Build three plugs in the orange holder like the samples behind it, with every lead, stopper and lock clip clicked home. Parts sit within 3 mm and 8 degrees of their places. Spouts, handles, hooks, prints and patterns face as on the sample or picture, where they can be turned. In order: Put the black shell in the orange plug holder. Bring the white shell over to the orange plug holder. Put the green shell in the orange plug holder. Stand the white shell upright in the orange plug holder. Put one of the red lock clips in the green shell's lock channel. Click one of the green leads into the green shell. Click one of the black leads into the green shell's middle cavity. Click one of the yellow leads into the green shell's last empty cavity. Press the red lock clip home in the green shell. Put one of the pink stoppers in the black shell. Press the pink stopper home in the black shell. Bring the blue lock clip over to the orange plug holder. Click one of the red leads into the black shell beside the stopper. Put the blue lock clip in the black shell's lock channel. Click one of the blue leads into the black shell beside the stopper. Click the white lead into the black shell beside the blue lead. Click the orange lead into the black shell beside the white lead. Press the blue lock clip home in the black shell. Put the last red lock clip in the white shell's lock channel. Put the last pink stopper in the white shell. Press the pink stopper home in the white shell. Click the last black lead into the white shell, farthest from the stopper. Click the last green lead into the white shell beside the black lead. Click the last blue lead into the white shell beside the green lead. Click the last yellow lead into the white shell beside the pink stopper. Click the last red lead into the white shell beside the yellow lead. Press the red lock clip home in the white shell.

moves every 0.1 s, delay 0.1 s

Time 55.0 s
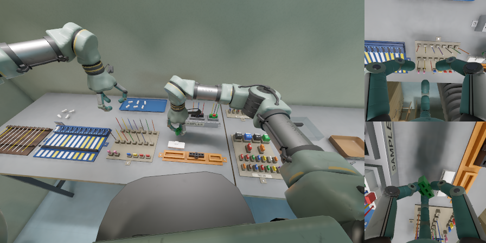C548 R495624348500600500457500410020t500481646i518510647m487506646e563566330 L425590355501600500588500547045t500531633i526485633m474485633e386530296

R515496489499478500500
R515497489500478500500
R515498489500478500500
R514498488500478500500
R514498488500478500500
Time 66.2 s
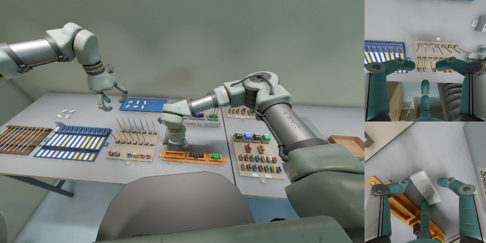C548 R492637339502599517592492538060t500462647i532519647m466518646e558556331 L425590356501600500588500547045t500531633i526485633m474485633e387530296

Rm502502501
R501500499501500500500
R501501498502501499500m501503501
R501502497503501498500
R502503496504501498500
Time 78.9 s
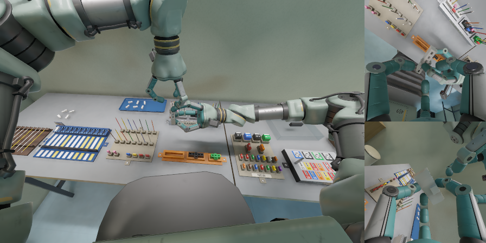C548 R492582331401491491497449586026t500482644i528514647m487504642e610558311 L491567332501600494541505591045t500531633i526485633m474485633e424516311

L501503497
hold
L499499499
hold
L499499499
L498502498502500500500
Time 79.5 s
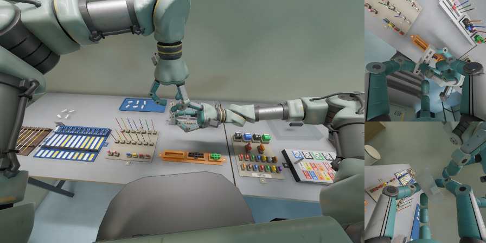C548 R493582331401491491497448586026t500482644i528514647m487504642e610558311 L492569332501600494541505591045t500531633i526485633m474485633e425518312

L498505497504501500500
L498512496506501500500
L499517496506502499500
L499519497
L499517498
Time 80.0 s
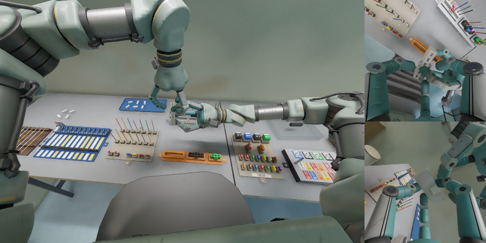C548 R493582331401491491497448586026t500482644i528514647m487504642e610558311 L492573331501600500542500591045t500531633i526485633m474485633e424520313

L499512499501500500500
L499507499
L499503498
Ri484489494m504504500
hold
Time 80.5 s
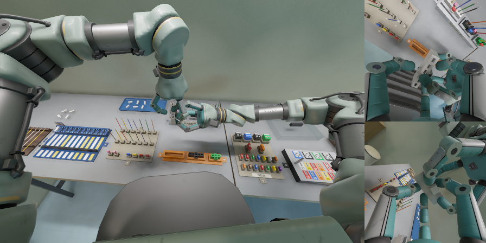C548 R493582331401491491497448586026t500482644i528514647m487504642e610558311 L492579331501600502542498591045t500531633i526485633m474485633e423524314

Lt500498500i496502500m504502500
Lt500497500i495503500
Lt500495500m504502500
Lt500494500i495503500m504503500
Li495503500m504503500
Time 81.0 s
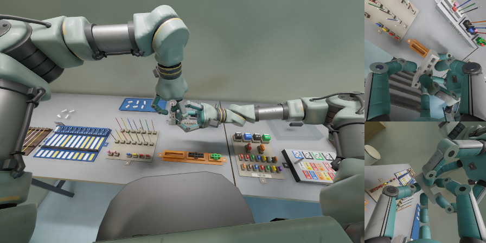C548 R493582331401491491497448586026t500482644i528514647m487504643e610558311 L492579331501600502542498591037t500528633i522487633m477487633e423524314

Lt500496500i495503500m504503500
Lt500497500i495503500m504502500
Lt500497500i500500499m505502500
Lt500496500m505502500
Lt500496500m505502500
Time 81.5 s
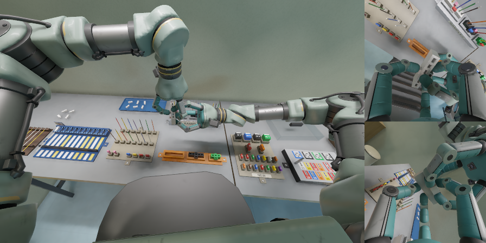C548 R493582331401491491497448586027t500482644i528514647m487504643e610558311 L492579331501600502542498591026t500521633i518489633m482490633e423524314

Lt500501500m505502500
Lm505503500
Lt500497498i496502498m504502497
Lt500491495i489506494m510505492
Lt500488493i485508490m514507488
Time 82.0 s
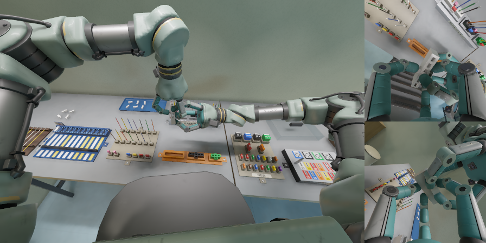C548 R492582331401491491497448586027t500482644i528515647m487504643e610558311 L492579331501600502542498591021t500519632i519489632m486493633e423524314

Lt500491495i487507492m513506490
hold
L499498499m513505491
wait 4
L498498499
Rt500505498i483488493m506503498
Rt500506497i481487492m508502497
Rt500508496i479486490m509501496 Lt500491495i487508491m515505490
Ri478486490m510500496 Lt500490494i485509490m516506489
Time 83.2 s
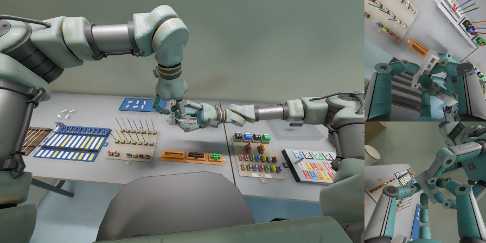C548 R492582331401491491497449586026t500483644i528515647m487504642e610559311 L492579331501600502542498591020t500517632i518489632m486493632e423524314

Lt500489493i483510488m518507487
Rt500506497i483489493m507500497 L498498498
Rt500502499i494496498m502500499
Rt500499500i501500500m499501500
Rt500497500i502501500m498502500
Rt500496500i502501500m496503500 Lt500490494i486509490m516505489
Rt500495500i502501499m496503500 Lt500493496i489507494m513503492
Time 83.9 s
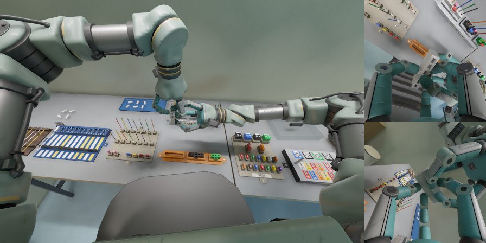C548 R492582331401491491497449586029t500482644i531516648m487505642e610559311 L491579331501600502542498591019t500517632i517489631m486494632e422524313

Rt500486502i507505499m486509503
Rt500486502m486510503
Rt500488502i503503499m487510503 Lt500492495i488506493
Rt500494501i498500500
Rt500497501i495498500m496503501
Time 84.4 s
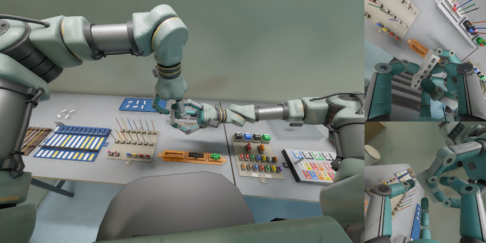C548 R493582331401491491497448586056t500467646i537521647m472515645e610558311 L491579331501600502542498591020t500517632i518490632m486493632e422524313

R504499499m498502501
R510499500
R516499501t500499500
R520498501
R525498501
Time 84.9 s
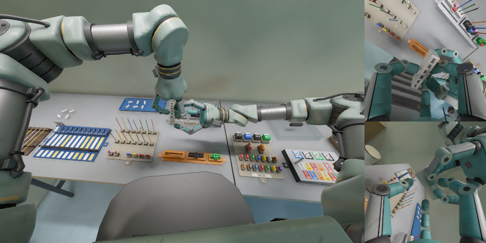C548 R496582331401491491497449586058t500464646i532519647m468518647e612558309 L491579331501600502542498591020t500517632i518489632m486493632e422524313

R529498502
R533499502
R534499502
R528499501
R519498501
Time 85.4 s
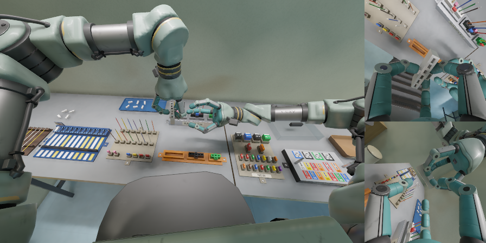C548 R510582332401491491497448586058t500463646i532519647m468518647e620555302 L491579331501600502542498591020t500517632i518489632m486493632e422524313

hold
hold
R499499499
hold
hold
R499498499 Li487506492m513502492
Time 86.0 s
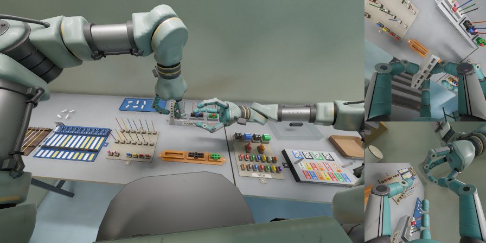C548 R515582333401491491497448586058t500463646i532519647m468518647e622554299 L491579331501600502542498591020t500517632i518489632m486493632e422524313

R499497501499501500500
R498496504498502500500
R498495509496504499500
R497494513495506499500
R497492518493508498500
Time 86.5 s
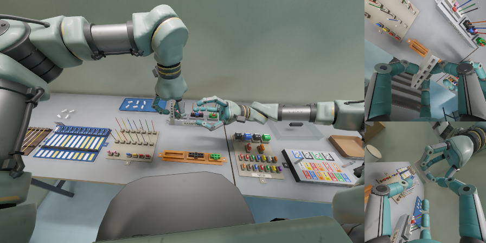C548 R514581336401491495499451587058t500463646i532519647m468518647e622554299 L491579331501600502542498591020t500517632i517489631m486493632e422524313

R497490522491510498500
R498488525490511498500
R499488528488513498500
R501487531486515499500
R503486534484516499500e501499499
